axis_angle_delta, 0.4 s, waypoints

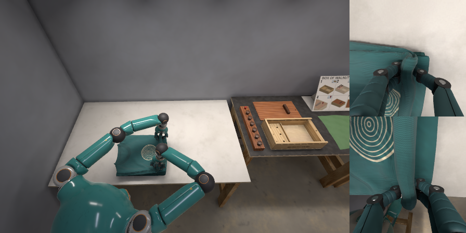R 421 -79 89, -7 16 -98, 46 -87 -17, 2, tips 0 -11 145, 12 8 148, -12 8 148. L 623 23 87, -7 14 -99, 46 -87 -16, 3, tips 0 15 145, 12 -6 148, -12 -5 147. Base. Camera 17 -420 1201, 58 30 -76, 46 -89 -1

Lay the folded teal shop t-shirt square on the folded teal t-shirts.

right position: 0.5 -0.8 -0.4; rotation: -0.88 -0.47 -0.12 0.9; gripper: 0.0; thumb: 0.0 3.1 -2.0; index: 0.0 -2.8 -1.6; middle: 0.0 -2.9 -1.7
left position: 0.5 -0.8 -0.5; rotation: -0.89 -0.45 0.03 0.8; gripper: 0.0; thumb: 0.0 -3.3 -2.0; index: 0.0 2.9 -1.8; middle: 0.0 2.5 -1.5
base: 0.0 0.0 0.0
